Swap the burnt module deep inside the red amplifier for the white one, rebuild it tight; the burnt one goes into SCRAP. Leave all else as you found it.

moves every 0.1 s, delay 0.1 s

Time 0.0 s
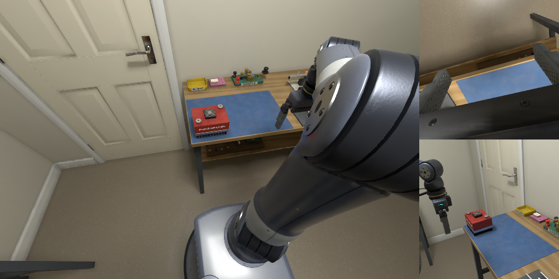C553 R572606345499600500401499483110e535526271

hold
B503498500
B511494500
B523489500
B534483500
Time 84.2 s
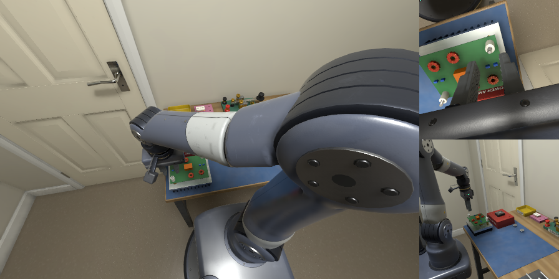C553 R468628310500600501402500481028e529525270

hold
hold
hold
hold
R500510500
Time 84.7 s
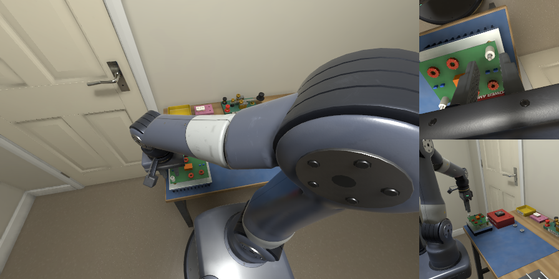C553 R467629309500600500402500481028e529525270

R500519500
R500521500
R500517500
R501510500
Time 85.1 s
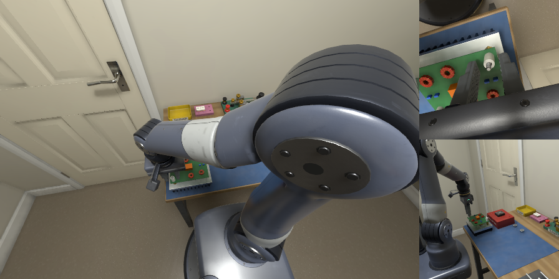C553 R467636309500600500402500481028e525526272

R501504500
hold
hold
R501499500500500500481
hold
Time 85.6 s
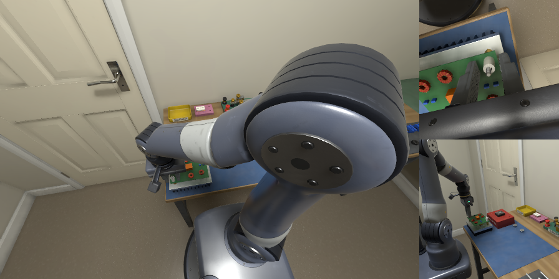C553 R467638309500600500402500481028e524526274

hold
R500500500
hold
hold
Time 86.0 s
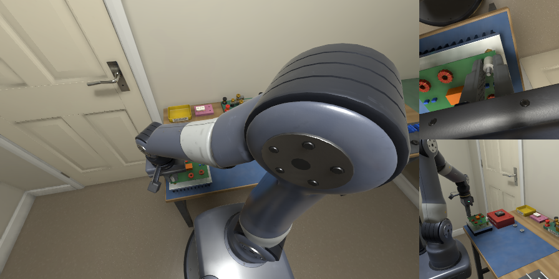C553 R467638309500600500402500481013e524526274

R501500500500500501496
hold
hold
hold
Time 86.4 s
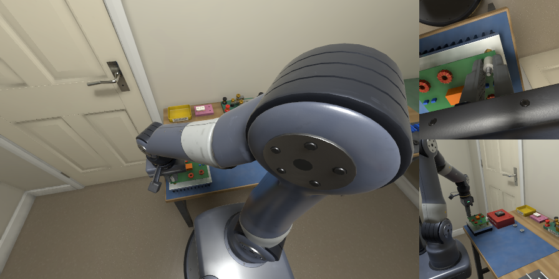C553 R467638309500600500402500481013e524526273

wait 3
R500501500
hold
hold
R501489500500500500500
R501477500
R501472501
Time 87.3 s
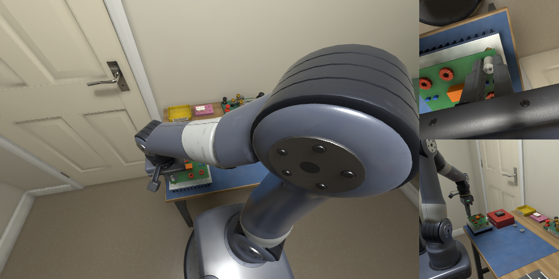C553 R467635309500600500402500481013e525526273

R503473503
R510479512
R518487523
R525494533
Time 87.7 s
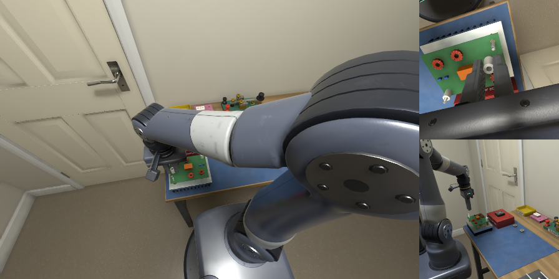C553 R469625311500600500402500481013e531525269

R530500538
R532505539
R532508540
R531511540
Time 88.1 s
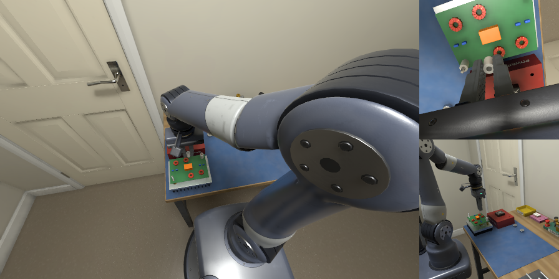C553 R482625329499600500402499481013e531525271

R531514540
R530517539
R529520537
R527524536
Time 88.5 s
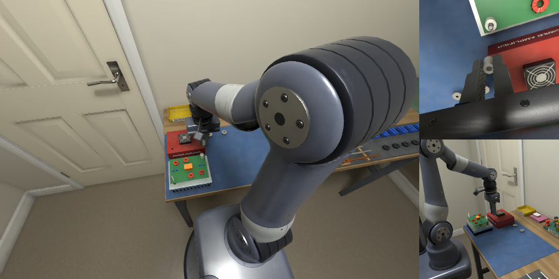C553 R495632346499600500402499481013e527526280

R526528534
R521534527
R515538519
R508534511
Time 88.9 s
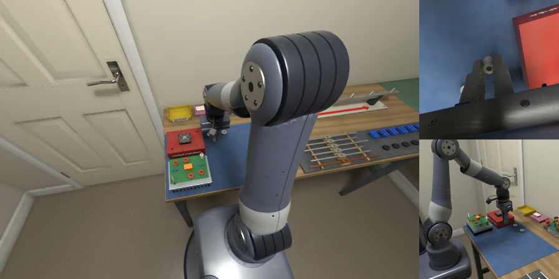C553 R505645359499600500402499481013e525530295

R503526504
R501517500
R500510499
R500504499
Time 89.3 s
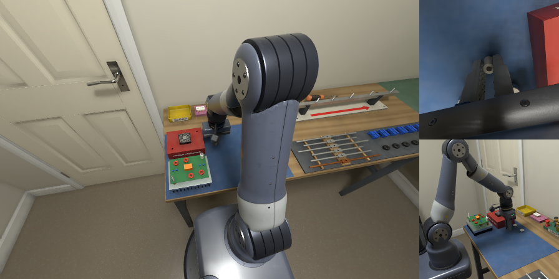C553 R507655361500600500402500481013e523534304

hold
hold
R500500500
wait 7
R501500500500500500511
hold
hold
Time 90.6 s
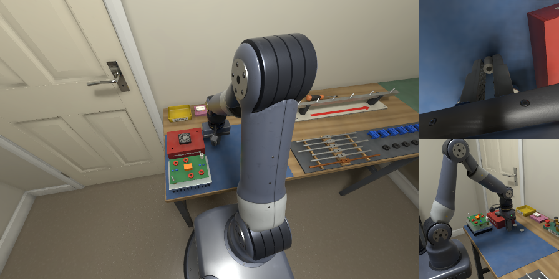C553 R507655361500600500402500481015e523534305

R500499499
hold
hold
R501498500
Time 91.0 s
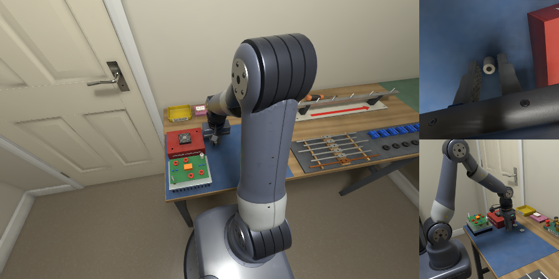C553 R507655361500600500402500481024e523534305

R501490500
R500481498
R497475493
R494471487500500500504
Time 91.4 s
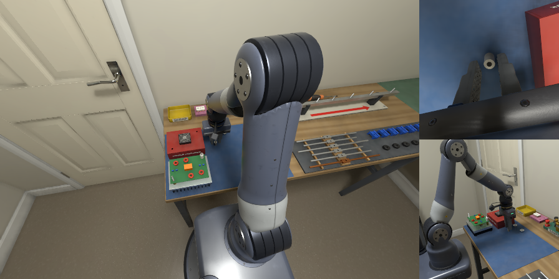C553 R507651361500600500402500481024e524533302

R490470478
R485470470
R483471465
R483475464
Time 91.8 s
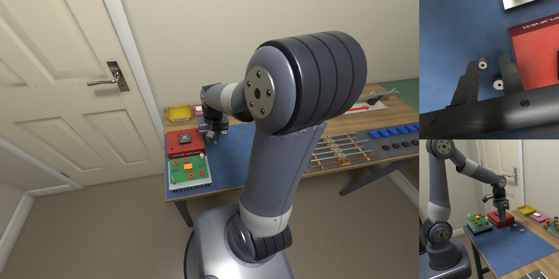C553 R502638352500600501402500481028e526528288

R483479465
R484484468
R488493476
R493500485
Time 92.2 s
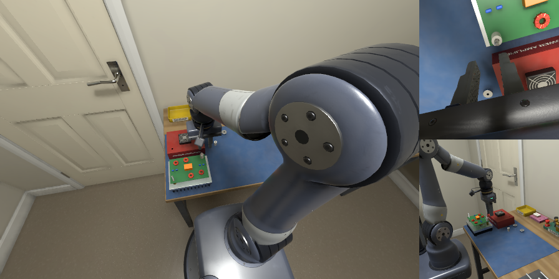C553 R494629337500600501402500481028e530525273

R497502494
hold
R500500500
hold
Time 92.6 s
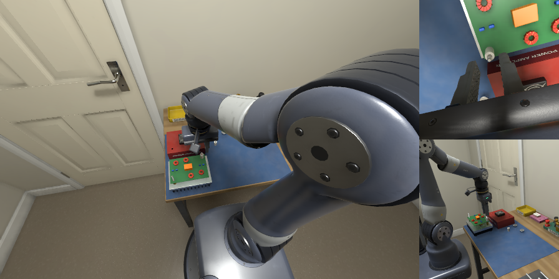C553 R492629333500600500402500481028e531525272

R501501500
R501510501
R500518501
R500520501
R500518500
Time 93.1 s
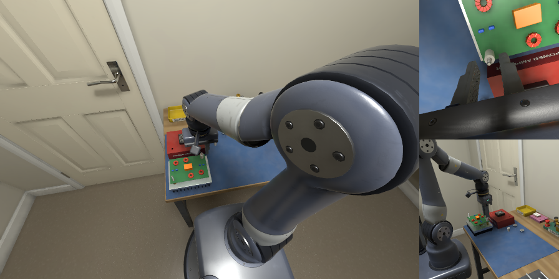C553 R492633333500600500402500481028e529525274

R500511501
R501504500
hold
hold
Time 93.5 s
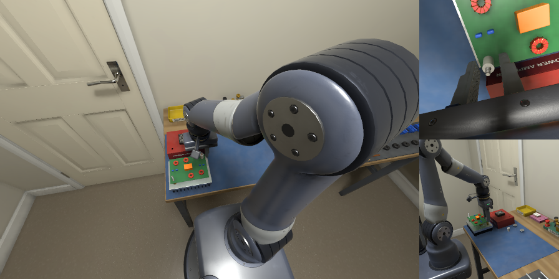C553 R492638333500600500402500481028e527526277

R500499500500500500481
hold
hold
hold
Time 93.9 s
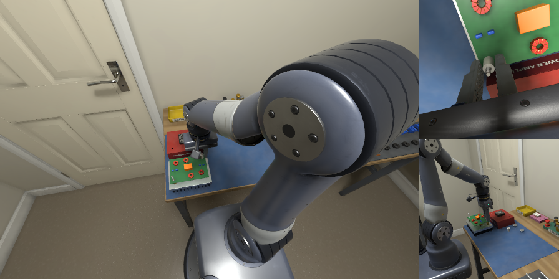C553 R492638333500600500402500481014e527526277

hold
hold
R501489500
R501477500
R501471501
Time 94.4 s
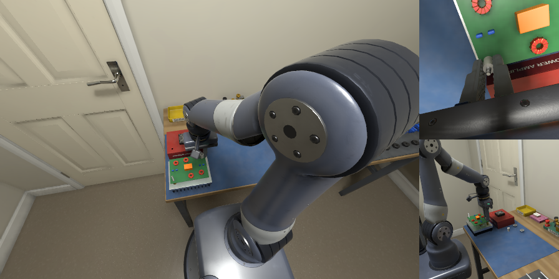C553 R492637333500600500402500481013e528526276

R504473503
R512486511
R521500520
R528512528
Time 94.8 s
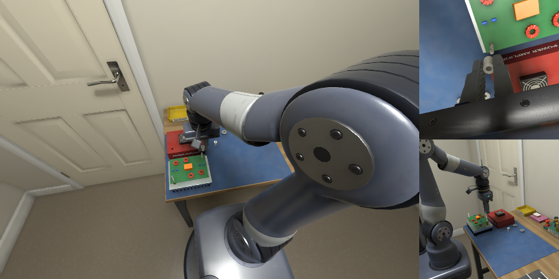C553 R493627335500600500402500481013e531525271

R532518531
R533522533
R532524533
R532527532500501499500
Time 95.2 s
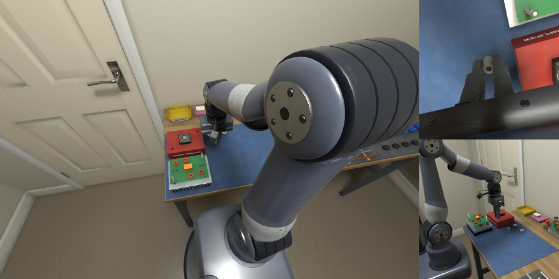C553 R507633348499600500402499481013e529526282

R530528529
R525528525
R518527519
R510524510
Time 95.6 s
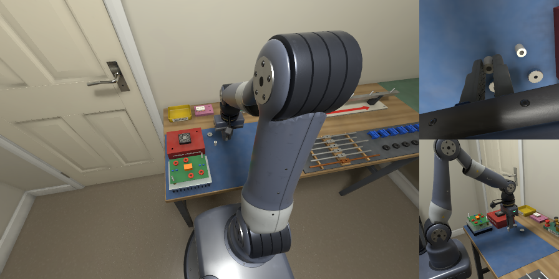C553 R520646361500600499402500482013e529531298

R504520503
R501515500
R500510499
R500505499
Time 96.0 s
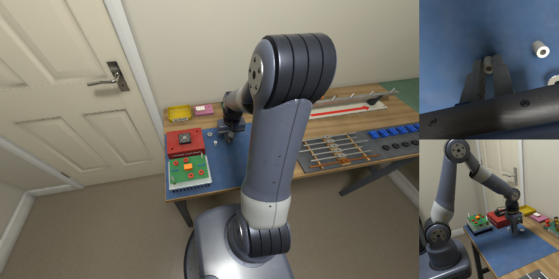C553 R522654364500600500402500482013e529534306

hold
hold
R500500500
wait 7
R501500500500500500511
hold
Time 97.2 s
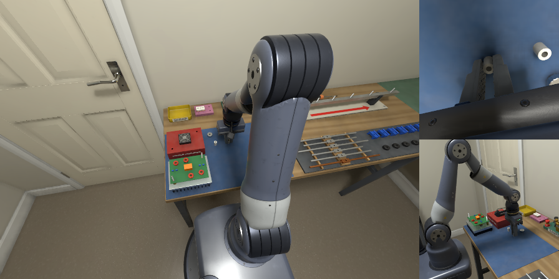C553 R522656364500600500402500482013e529534307

hold
R500499499
hold
hold
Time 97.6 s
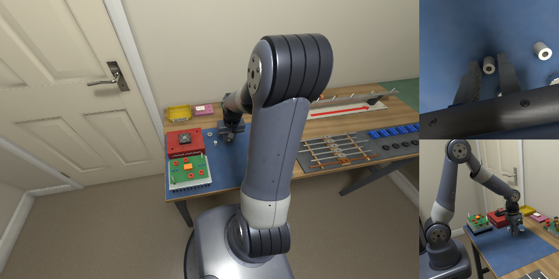C553 R522656364500600500402500482024e529534307

R500498500
R500488500
R499477498500500501520
R493470490
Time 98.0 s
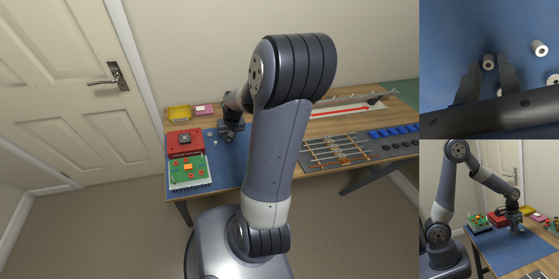C553 R522652364500600500402500482024e529534305

R485468483500500500500
R475470475
R469472468
R466475465
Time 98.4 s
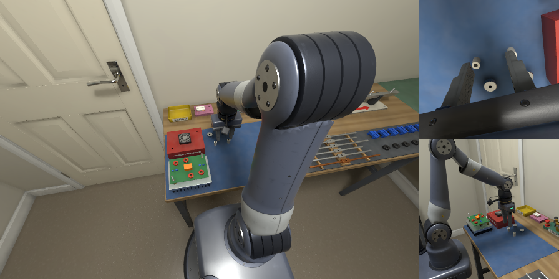C553 R514639356500600500402500482044e529529292

R465479464
R464482463
R463485463
R462489462
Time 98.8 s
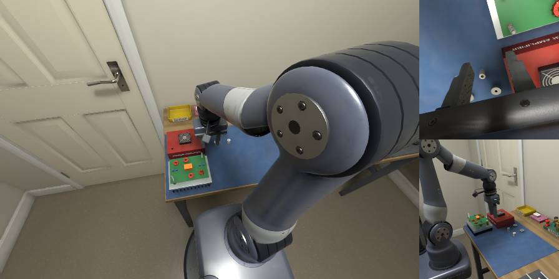C553 R498630340500600500402500482044e530526276

R462493462500500501500
R466502466
R472510472
R483514484
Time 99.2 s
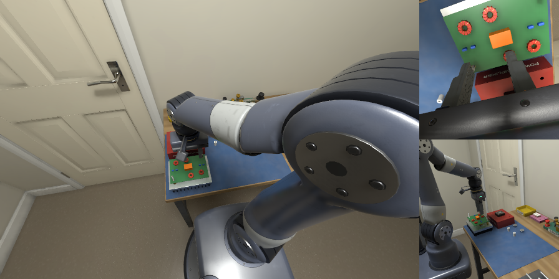C553 R483629324500600501402500482044e531525270

R493513493
R499507498
R500502500
hold
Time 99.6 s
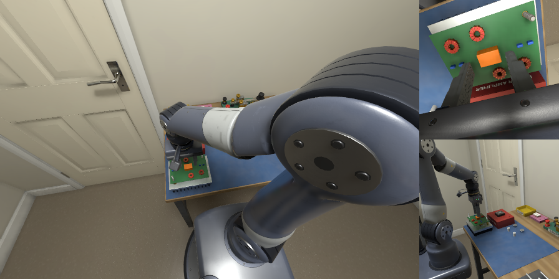C553 R480633321500600500402500482044e529525272

hold
R501506500
R500512499
R500513499
R501511500
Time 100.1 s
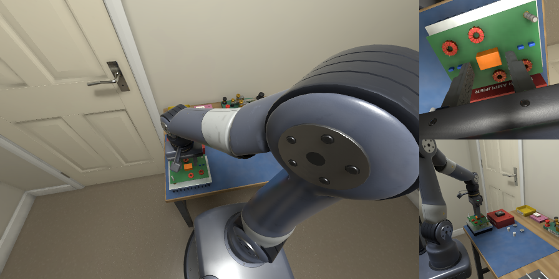C553 R480635321500600500402500482044e528525273

R501507500
hold
hold
R501500500500499500477
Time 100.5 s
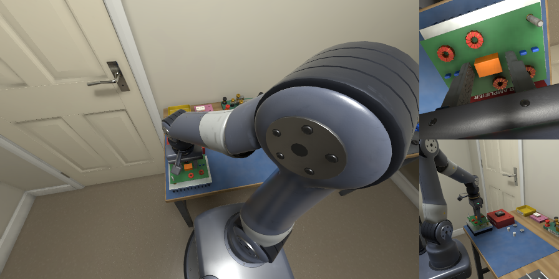C553 R480639321500600500402500482044e526526275

hold
R501500500500500500500
hold
hold
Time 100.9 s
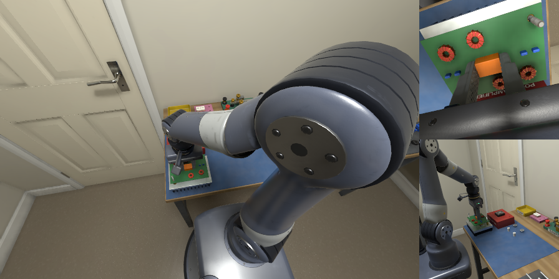C553 R480639321500600500402500481029e526526275

hold
R500488500
R501477500
R501471500
R503471500
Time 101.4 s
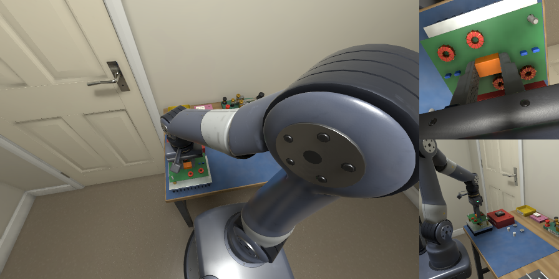C553 R480634321500600500402500481029e529525272

R514475502
R527481504
R539487505
R547494506
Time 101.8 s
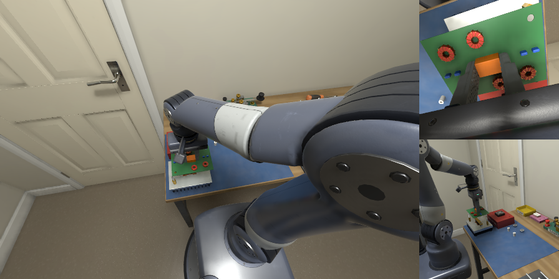C553 R486623322499600500402499481029e536525265

R551501506
R550508506
R547517506
R544525506
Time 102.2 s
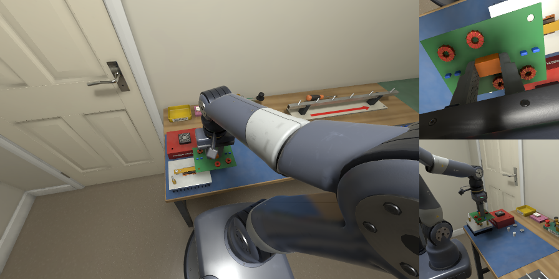C553 R506623325499600500402499481029e539526256

R537533505
R529540504500499499500
R520545503
R511545502
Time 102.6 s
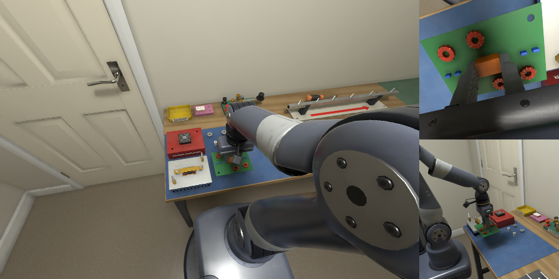C553 R522637327499600500402499481029e535525262

R505537501
R502526500
R500517500
R500510500
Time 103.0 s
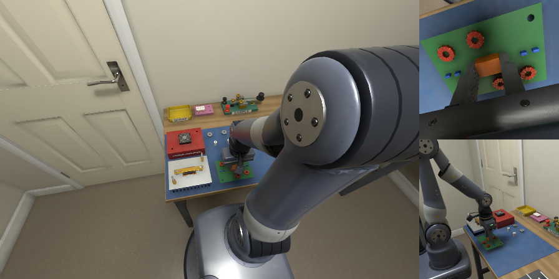C553 R525653328500600500402500481029e532526278

R500504500
hold
hold
R500500500
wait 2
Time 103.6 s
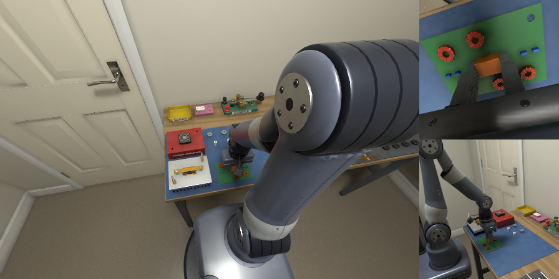C553 R525655328500600500402500481029e532526281

hold
R501500500500500500511
hold
hold
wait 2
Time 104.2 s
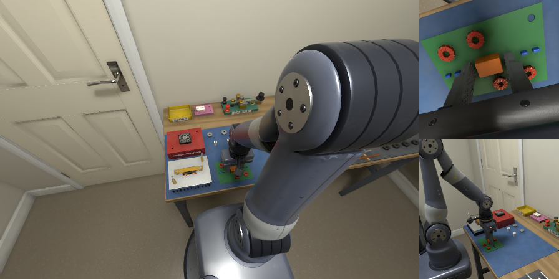C553 R525655328500600500402500481040e532526281

hold
R500490499
R499480499500501500500
R493477498500504500500
R485478498500508500477
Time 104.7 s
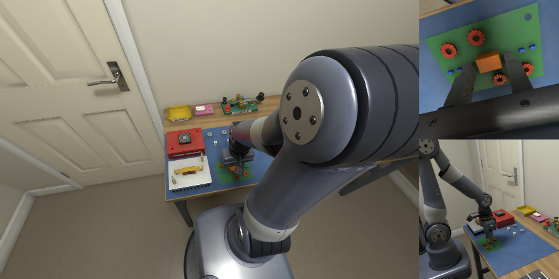C553 R525651327500600500402500481040e532525276

R472479496500510500500
R460481495500511500500
R454484494500510500500
R453486493500509501500
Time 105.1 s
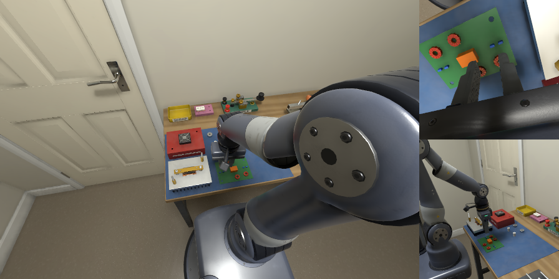C553 R513642326500600500400500495022e533525268

R452488493500508501500
R451491493500508501500
R451493493500508501500
R451495493499509501500
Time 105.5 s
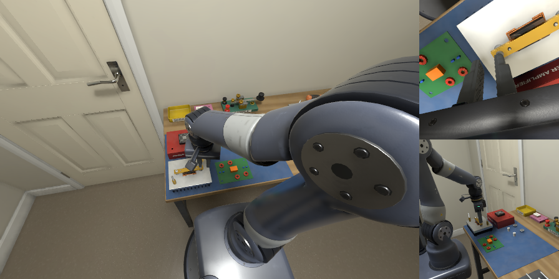C553 R495637323501600501400501506017e532525269

R454498494499510501500
R460502495500510501500
R472507496500508501500
R485509498500505501500
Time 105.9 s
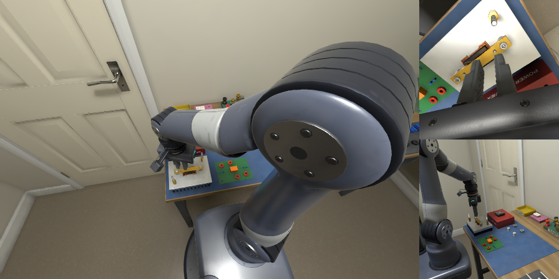C553 R473636319501600500402500522017e524526275

R495505500
R499501500
hold
hold
